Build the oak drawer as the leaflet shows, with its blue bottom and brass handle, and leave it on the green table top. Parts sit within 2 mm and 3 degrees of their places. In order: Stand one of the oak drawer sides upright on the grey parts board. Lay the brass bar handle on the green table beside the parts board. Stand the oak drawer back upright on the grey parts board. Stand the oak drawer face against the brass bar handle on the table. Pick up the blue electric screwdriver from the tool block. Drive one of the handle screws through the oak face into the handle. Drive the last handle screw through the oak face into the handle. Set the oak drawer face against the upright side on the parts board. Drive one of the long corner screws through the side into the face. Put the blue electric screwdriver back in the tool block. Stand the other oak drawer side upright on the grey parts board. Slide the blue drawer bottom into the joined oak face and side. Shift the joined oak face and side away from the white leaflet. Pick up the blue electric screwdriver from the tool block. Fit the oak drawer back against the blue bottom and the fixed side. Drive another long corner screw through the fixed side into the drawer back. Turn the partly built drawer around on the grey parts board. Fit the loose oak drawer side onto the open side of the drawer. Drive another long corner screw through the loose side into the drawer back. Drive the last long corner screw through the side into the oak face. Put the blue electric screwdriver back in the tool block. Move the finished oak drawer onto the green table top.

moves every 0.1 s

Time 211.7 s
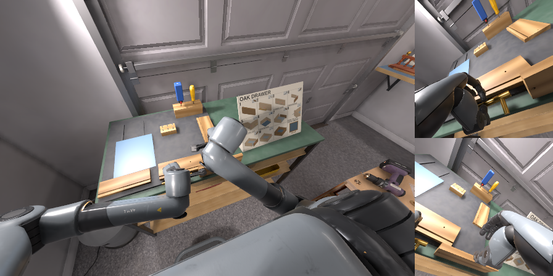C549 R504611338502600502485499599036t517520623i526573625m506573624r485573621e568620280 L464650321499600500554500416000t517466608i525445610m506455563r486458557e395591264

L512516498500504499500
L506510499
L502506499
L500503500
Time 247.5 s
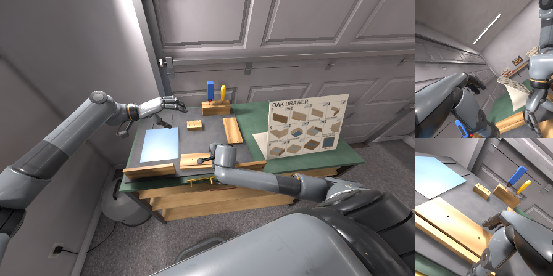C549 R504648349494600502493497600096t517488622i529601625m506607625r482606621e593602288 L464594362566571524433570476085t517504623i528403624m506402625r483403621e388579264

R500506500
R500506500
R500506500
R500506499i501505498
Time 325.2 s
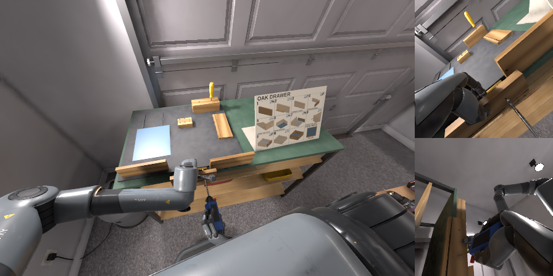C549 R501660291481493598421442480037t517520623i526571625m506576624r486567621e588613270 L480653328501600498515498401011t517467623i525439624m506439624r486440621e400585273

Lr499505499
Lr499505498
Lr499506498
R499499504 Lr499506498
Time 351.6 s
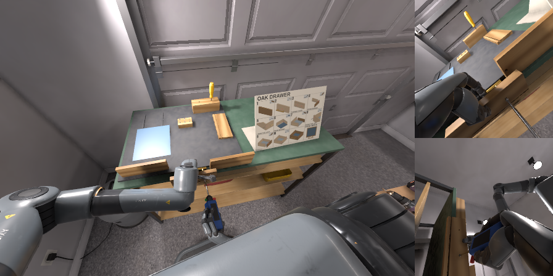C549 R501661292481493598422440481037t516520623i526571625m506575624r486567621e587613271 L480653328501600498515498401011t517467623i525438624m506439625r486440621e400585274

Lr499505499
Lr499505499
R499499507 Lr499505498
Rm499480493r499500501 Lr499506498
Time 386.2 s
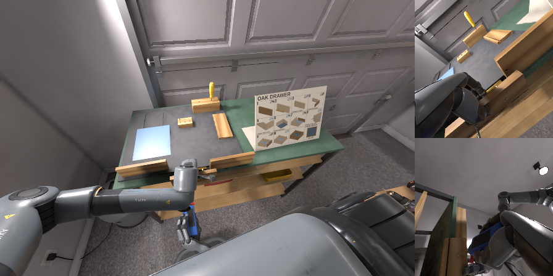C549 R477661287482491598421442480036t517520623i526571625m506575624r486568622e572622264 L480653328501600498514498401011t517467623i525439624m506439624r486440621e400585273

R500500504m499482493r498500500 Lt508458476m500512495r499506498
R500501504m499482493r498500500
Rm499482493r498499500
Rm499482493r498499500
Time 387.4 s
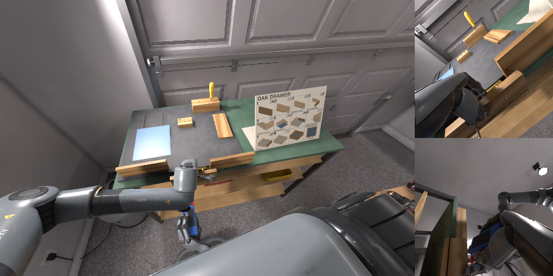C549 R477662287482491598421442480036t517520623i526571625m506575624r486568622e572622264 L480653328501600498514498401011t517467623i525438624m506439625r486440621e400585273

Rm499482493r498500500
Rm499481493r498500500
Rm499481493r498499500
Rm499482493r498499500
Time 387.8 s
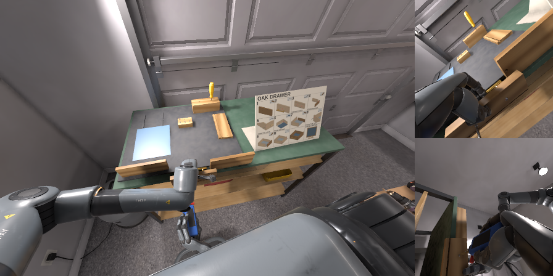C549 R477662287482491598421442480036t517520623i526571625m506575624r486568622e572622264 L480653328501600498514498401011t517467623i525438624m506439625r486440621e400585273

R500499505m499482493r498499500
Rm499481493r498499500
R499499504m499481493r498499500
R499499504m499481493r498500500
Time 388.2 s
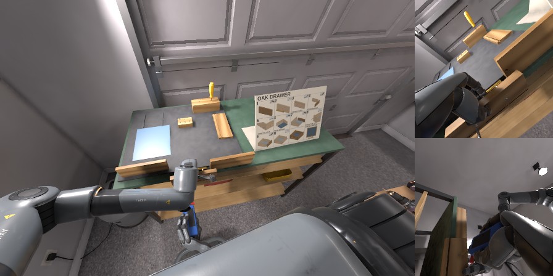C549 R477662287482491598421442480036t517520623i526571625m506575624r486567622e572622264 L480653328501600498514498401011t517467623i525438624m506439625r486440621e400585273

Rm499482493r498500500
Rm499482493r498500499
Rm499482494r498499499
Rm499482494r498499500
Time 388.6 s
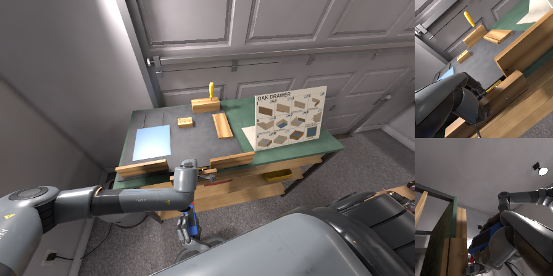C549 R477662287482491598421442480036t517520623i526571625m506575624r486568621e572622264 L480653328501600498514498401011t517467623i525438624m506439625r486440621e400585273

R499499505m499482493r498499500
R499499506m499481493r498499500
Rm499481493r498499500
Rm499481493r498500500
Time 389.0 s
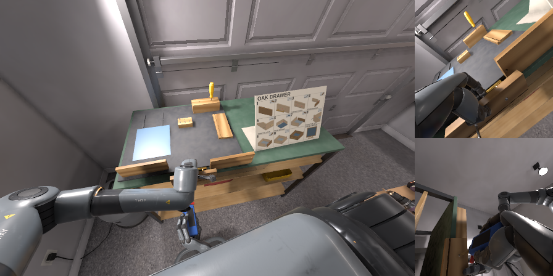C549 R477662287482491598421442480036t517520623i526571625m506575624r486568621e572622264 L480653328501600498514498401011t517466623i525438624m506439625r486440621e400585273

Rm499482493r498500500
Rm499482493r498499500
R499499506m499482493r498499500
R499499506499501501500m499482494r498499500
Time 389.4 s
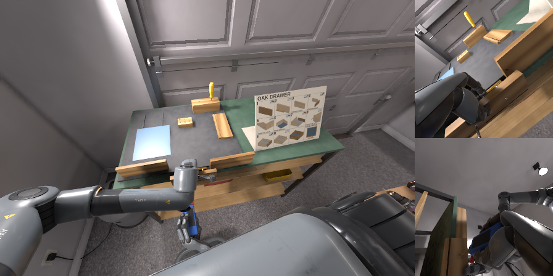C549 R477662287482491598421442480036t517520623i526571625m506575624r486568621e572622264 L480653328501600498514498401011t517466623i525438624m506439625r486440621e400585273

Rm499481494r498499500
R499499506500500500500m499481494r498499500
Rm499481493r498499500
R500499507m499481493r498499500
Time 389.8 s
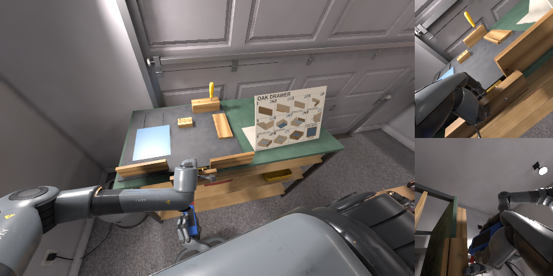C549 R477662288482491598421442480036t517520623i526571625m506575625r486568621e572622264 L480653328501600498514498401011t517466623i525438624m506439625r486440621e400585273

Rm499481493r498499500
R499499506m499481493r498500500
Rm499481493r498500500
Rm499481493r498499500
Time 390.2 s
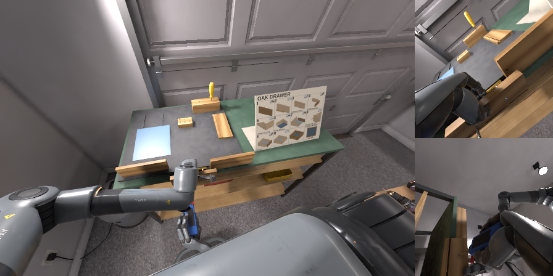C549 R477662288482491598421442480036t517520623i526571625m506575624r486568621e572622264 L480653328501600498514498401011t517466623i525438624m506439625r486440621e400585273

Rm499481493r498499500
R499499507m499481493r498499500
Rt506544482m499481493r498499500
R499499506m499481493r498499500
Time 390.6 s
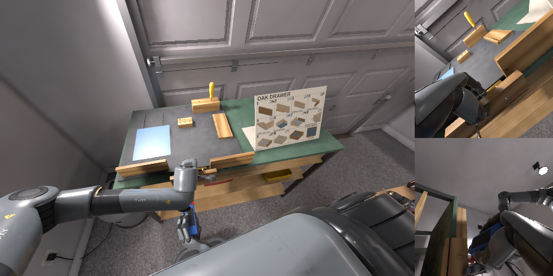C549 R477662288482491598421442480036t517520623i526571625m506575624r486568621e572622264 L480653328501600498514498401011t517466623i525438624m506439625r486440621e400585273

Rm499481493r498499500
Rm499481493r498500500
Rm499481493r498500500
Rm499481493r498499500
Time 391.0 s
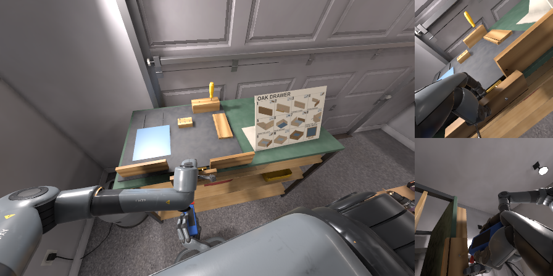C549 R477662288482491598421442480036t517520623i526571625m506575624r486568621e572622264 L480653328501600498514498401011t517466623i525438624m506439625r486440621e400585273

Rm499481493r498499500
Rm499481493r498499500
Rt507544482m499481493r498499500
Rm499481493r498499500
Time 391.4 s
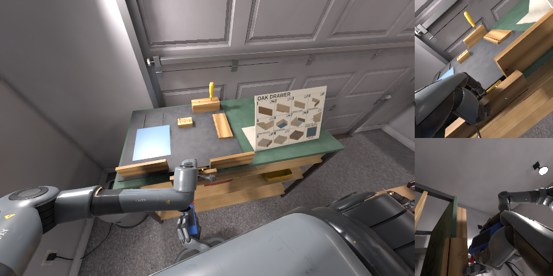C549 R477662288482491598421442480036t517520623i526571625m506575624r486568621e572622264 L480653328501600498514498401011t517466623i525438624m506439625r486440621e400585273

R499499506m499482493r498499500
Rm499482493r498500500
R499499506m499482493r498500500
Rm499482494r498500500
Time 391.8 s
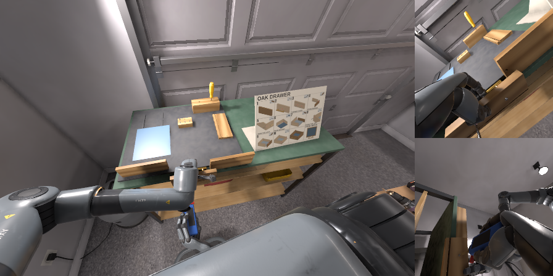C549 R477662288482491598421442480036t517520623i526571625m506575624r486568621e571622264 L480653328501600498514498401011t517466623i525438624m506439625r486440621e400585273

Rm499482494r498499500
Rm499482494r498499500
R499499506m499482494r498499500
Rm499482494r498500500
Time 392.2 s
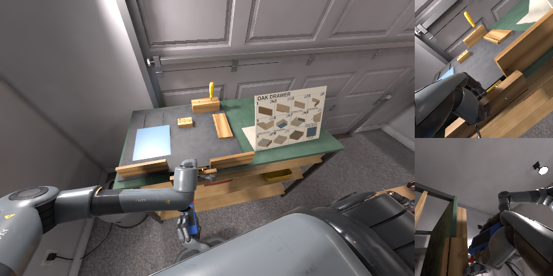C549 R477662288482491598421442480036t517520623i526571625m506575624r486567621e571622264 L480653328501600498514498401011t517466623i525438624m506439625r486440621e400585273

Rm499482494r498500500
Rm499482494r498500500
Rm499482494r498499500
Rm499482494r498499500
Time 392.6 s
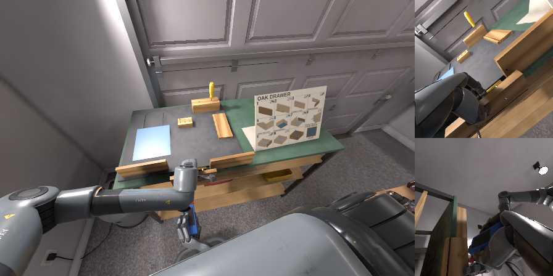C549 R477662288482491598421442480036t517520623i526571625m506575624r486568621e571622264 L480653328501600498514498401011t517466623i525438624m506439625r486440621e400585273

R499499506m499482494r498499500
Rm499482494r498500500
Rm499482494r498500500
Rm499482494r498500500
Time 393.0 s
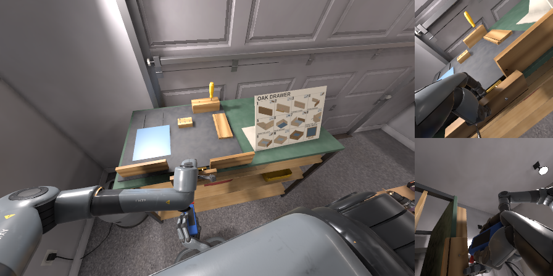C549 R477662288482491598421442480036t517520623i526571625m506575624r486568621e571622264 L480653328501600498514498401011t517466623i525438624m506439625r486440621e400585273

Rm499482494r498499500
R499499506m499482494r498499500
Rm499482494r498499500
R499499506499500501500m499482494r498500500
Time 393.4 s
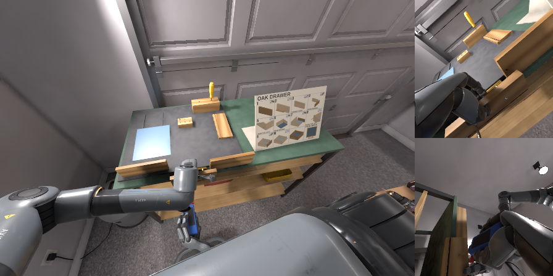C549 R477662288482491598421442480036t517520623i526571625m506575624r486567622e571622264 L480653328501600498514498401011t517466623i525438624m506439625r486440621e400585273

Rm499482494r498500500
Rm499482494r498500500
Rm499482494r498499500
Rm499482494r498499500
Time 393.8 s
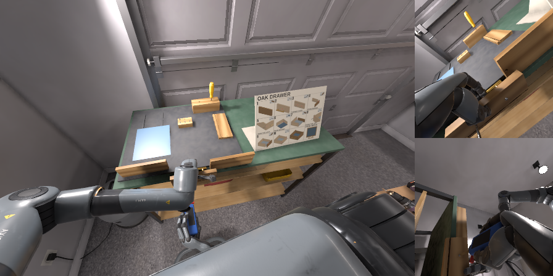C549 R477662288482491598422441481036t517520623i526571625m506575624r486568621e571622264 L480653328501600498514498401011t517466623i525438624m506439625r486440621e400585273

Rm499482494r498499500
Rm499482494r498500500
Rm499482494r498500500
R500499506m499482494r498499500
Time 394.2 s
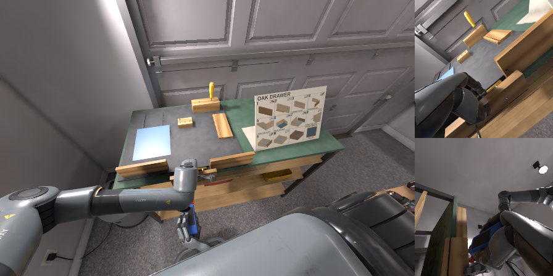C549 R477662288482492598422441480037t517520623i526571625m506575625r486568622e571622264 L480653328501600498514498401011t517466623i525438624m506439625r486440621e400585273

Rm499482494r498499500
R499499506m499481494r498499500
Rm499481494r498499500
Rm499481494r498499499
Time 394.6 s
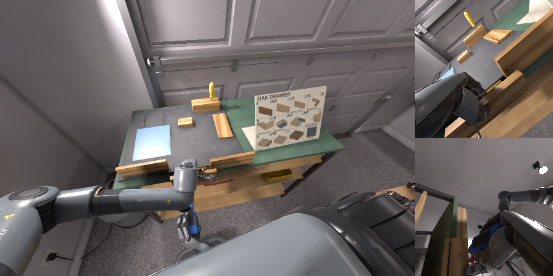C549 R477662288482492598421441480037t516520623i526571625m506575625r486568622e572622265 L480653328501600498514498401011t517466623i525438624m506439625r486440621e400585273

Rm499481493r498499499
Rm499481493r498499500
Rm499481493r498499500
Rm499481494r498499500
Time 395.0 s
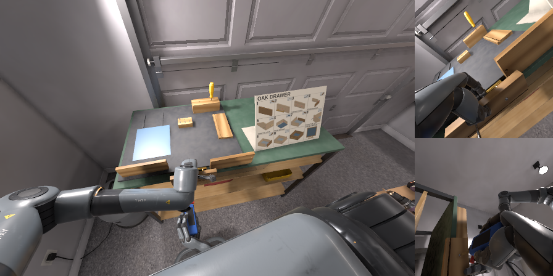C549 R477662288482492598421441480037t516520623i526571625m506575625r486568621e572622265 L480653328501600498514498401011t517466623i525438624m506439625r486440621e400585273

Rm499481494r498499500
Rm499481493r498499500
R500499504m499481493r498499500
R501499501m499481493r498499500
R502499496m499481493r498499500 L500499499
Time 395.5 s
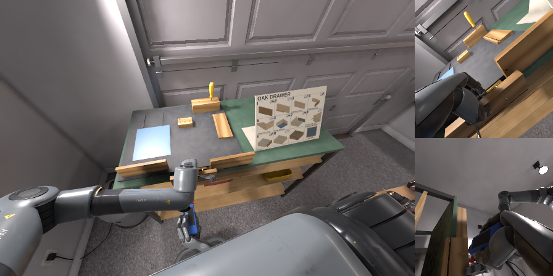C549 R477662288482492598421441480037t517520623i526571625m506575625r486568621e572622264 L480653328501600498514498401011t517467623i525438624m506439625r486440621e400585273

R504499489m499481493r498499500 L500497499
R508497482499501501500m499482493r498500500 L500490498
R515493479498501502500m499482493r498500500 L500481497
R526488484496502504500m499482493r498500500 L501469498
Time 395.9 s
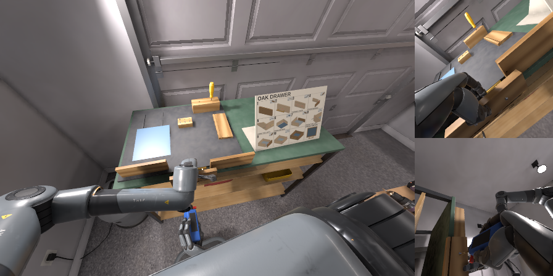C549 R481660282483493598422440482037t518520623i526571625m506575624r486568621e574621261 L480650327502600498514498401011t518466623i525438624m506439625r486440621e399584273

R536483492495503506500m499482493r498500500 L501459499e494483505
R546476501494503508500m499482494r498500500 L501451499e493478507
R551471509493503509500m499482494r498500500 L500447500t506458476i498525488m500513494r499506498e495477508
R552469515493503509500m499482494r498499500 L500448500e496479507
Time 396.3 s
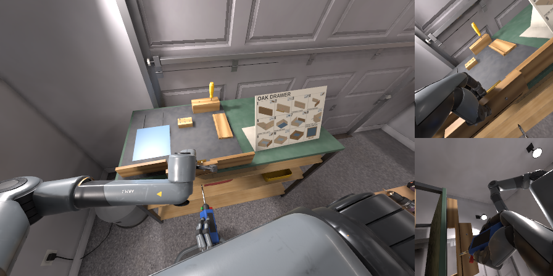C549 R497653281486499599427432490036t518520623i526571625m506575624r486568621e590613261 L480633327502600498515498401011t518466623i525438624m506439625r486440621e396576275

R550467518494503508500m499482493r498499500 L500453500e498480507
R547466522495502507500m499482493r498500500 L500465500
R544464526496502506500m499482493r498500500 L500477500
R540462531497501505500m499482494r498500500 L500488500
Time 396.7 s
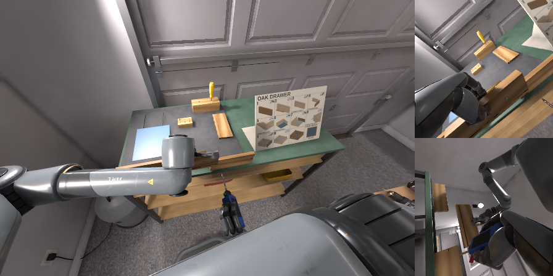C549 R518639289489508599435424499036t518520623i526571625m506575624r486567621e606595268 L480616327501600498514498401011t517466623i525438624m506439625r486440621e396570277

R535462535498501504500m499482494r498500500
R529462539499501503500m499482494r498500500
R523462543499500502500t505544482m499482493r498500500
R516463547498500500500m499482493r498500500
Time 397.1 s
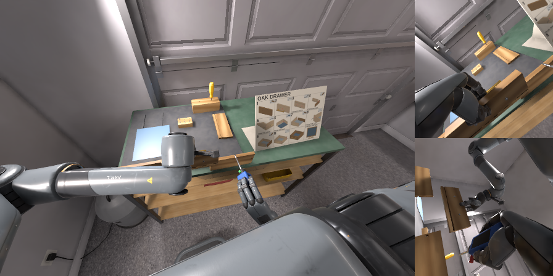C549 R532623305489512599439420503036t518520623i526571625m506575625r486568621e615573277 L480615327501600498514498401011t517466623i525438624m506439625r486440621e396570277

R509464550498500499500m499482494r498500500
R502466553497500498500m499482494r498499500
R496467555496501497500m499482494r498499500
R489470554495501497500m499482493r498499500
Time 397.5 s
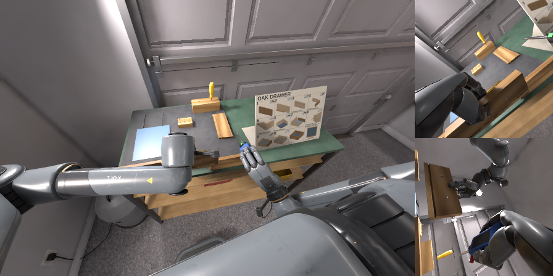C549 R534607330489519598437422508036t517520623i526571625m506575625r486567621e616551283 L480615327501600498515498401011t517466623i525438624m506439625r486440621e396570277

R484473554494501497500m499482493r498500500
R479477554492502497500m499482493r498500500
R476480553490502497500m499482494r498500500
R473483551489502497500m499482494r498500500
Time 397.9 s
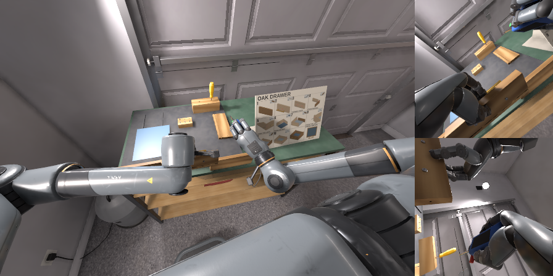C549 R527598350492529595435426517036t517520623i526571625m506575624r486568622e613544287 L480615327501600498515498401011t517466623i525438624m506439625r486440621e396570277

R471485549488503497500m499482494r498499500
R471488545487503498500m499482494r498499500
R471490541487503499500m499482493r498499500e490523523
R471492538487503499500m499482493r498500500
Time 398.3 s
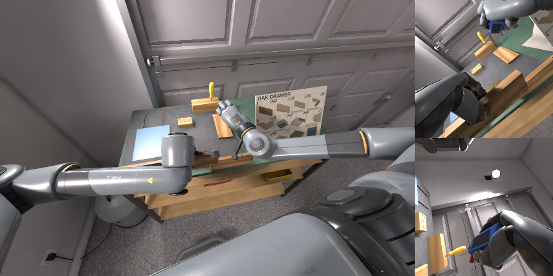C549 R514594372497549587433434535036t517520623i526571625m506575625r486567622e610552295 L480615327501600498515498401011t517466623i525438624m506439625r486440621e396570277

R471493535486503499500m499482493r498500500
R471495533485503500500m499482494r498500500
R471496532485503500500m499482494r498499499
R471497532485503500500m499482494r498499499e470509533
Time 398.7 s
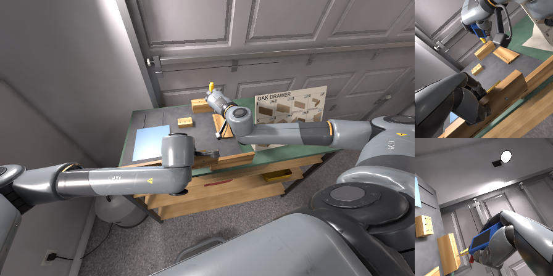C549 R503593386502567574435444552036t517520623i526571625m506575625r486568621e602561307 L480615327501600498515498401011t517466623i525438624m506439625r486440621e396570277

R470498532484503500500m499482493r498500500e466503534
R469499531483504500500m499482493r498500500e463501533
R468500531482504501500m499482493r498500500e459498532
R468501531481504501500m499482494r498499500
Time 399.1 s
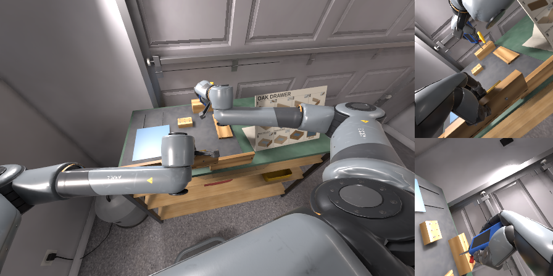C549 R490594399505584554439460568036t517520623i526571625m506575625r486568621e586561320 L480615327501600498515498401011t517466623i525438624m506439625r486440621e396570277

R468501531480505501500m499482494r498499500
R469502529480505501500m499482494r498499500
R470502527481505502500m499482493r498500500
R472503524482504502500m499482493r498500500
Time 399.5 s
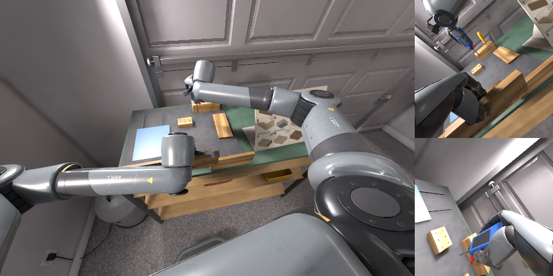C549 R478596411507596526445482581036t517520623i526571625m506575625r486568621e566559331 L480615327501600498515498401011t517466623i525438624m506439625r486440621e396570277

R476502520485504502500m499482493r498500500
R482500515489503502500m499482493r498499500
R488500509493501501500m499482493r498499500
Rm499482493r498499500
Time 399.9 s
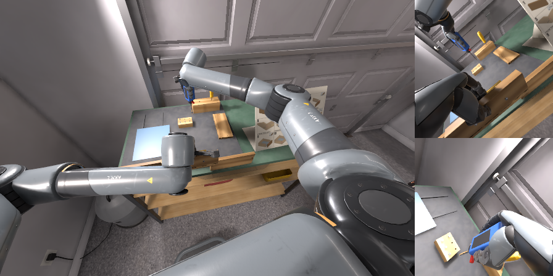C549 R470598417506600508448496585036t517520623i526571625m506575625r486568621e550557334 L480615327501600498515498401011t517466623i525438624m506439625r486440621e396570277

Rm499482493r498499500 Lt506459477r499506498
R500497499m499482493r498500500
Rm499482493r498500500
Rm499482493r498500500
Rm499482494r498499500
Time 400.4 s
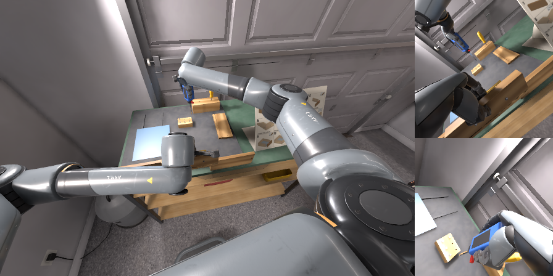C549 R470598417505600508448496585036t517520623i526571625m506575625r486568621e549557334 L480615327501600498514498401011t517466623i525438624m506439625r486440621e396570277

R499498499m499482494r498499500
Rm499482493r498499500
Rm499482493r498500500
Rm499482493r498500500
Rm499482493r498500500
Rm499482493r498499500
Rm499482493r498499500
Rm499482493r498499500
Rm499482493r498500500
Rm499482493r498500500
Rm499482493r498500500
R498500497501500499500m499482494r498499500
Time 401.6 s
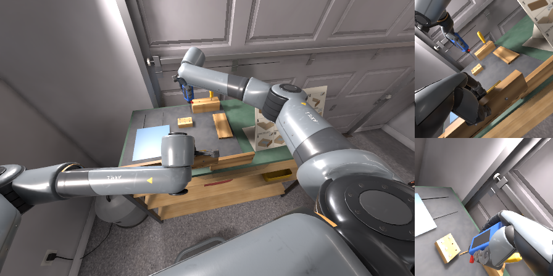C549 R469598417505600508448496585036t517520623i526571625m506575625r486568621e548557334 L480615327501600498515498401011t517466623i525438624m506439625r486440621e396570277

R496503494502500499500m499482494r498499500
R493508490503500498500m499482493r498499500
R491513488505500497500m499482493r498500500e501503500
R490515487505500497500m499482493r498500500
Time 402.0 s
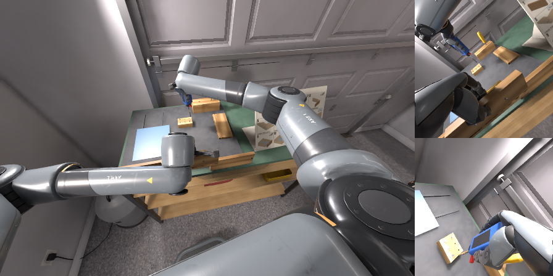C549 R466603414509599513448493585036t517520623i526571625m506575625r486568622e549559333 L480615327501600498515498401011t517466623i525438624m506439625r486440621e396570277

R492514490504500497500m499482493r498500500
R495512493m499482493r498499500
R499510497m499482494r498499500
R500506499m499482494r498499500
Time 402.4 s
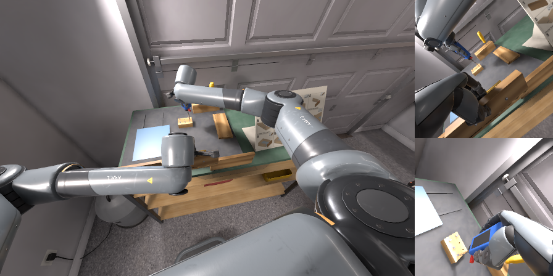C549 R465609412511598515448493585036t517520623i526571625m506575625r486568622e548561333 L480615327501600498515498401011t517466623i525438624m506439625r486440621e396570277

R501504499m499482493r498500500
R500502499501500500500m499482493r498500500
R499501499m499482493r498500500
Rm499482494r498499500
